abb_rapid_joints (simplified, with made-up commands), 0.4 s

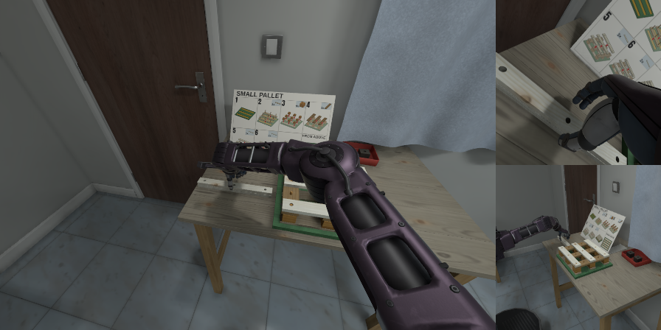R joints 96 0 -115 63 68 -62 86, 632 53 30, 0 1 -100, 98 -20 0, 47, tips 13 9 105, 20 69 106, 5 69 105, -8 34 55, -18 33 50. Torso joints 551. Base. Camera 138 -1 489, 79 0 -62, 0 -100 0
MoveAbsJ [96.0,0.5,-115.0,62.9,68.3,-62.4,85.6], v10, fine, tool0;
g_MoveTo 46.7;
Set_thumb [12.9,9.5,104.7];
Set_index [20.2,68.6,105.7];
Set_middle [5.5,69.0,105.4];
Set_ring [-8.0,34.1,55.3];
Set_little [-17.6,32.8,49.9];
Set_torso [551.0];
Set_base [0.0,0.0,0.0];

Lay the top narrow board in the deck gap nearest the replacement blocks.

MoveAbsJ [94.3,-0.2,-115.5,61.2,67.3,-62.0,85.9], v40, fine, tool0;
g_MoveTo 35.3;
Set_thumb [12.9,14.5,104.7];
Set_index [20.2,63.6,105.7];
Set_middle [5.5,63.0,105.4];
Set_ring [-8.1,34.2,54.5];
Set_little [-17.4,32.8,50.0];
Set_base [-0.1,0.1,0.0];
